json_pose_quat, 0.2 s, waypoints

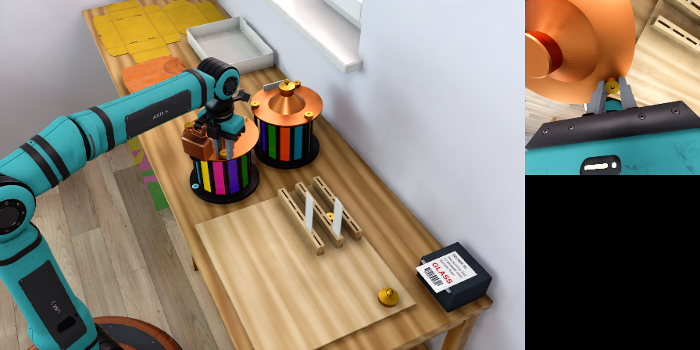R 563 129 186, 0 0 -100, 46 -89 0, 23. Camera 84 -806 1072, 39 62 -68, 83 -56 -3
{"arm": {"position": [0.563, 0.129, 0.186], "rotation": [0.000, 0.972, 0.236, 0.000], "gripper": 0.023}}

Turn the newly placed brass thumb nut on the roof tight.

{"arm": {"position": [0.563, 0.128, 0.186], "rotation": [0.000, 0.907, 0.421, 0.000], "gripper": 0.034}}
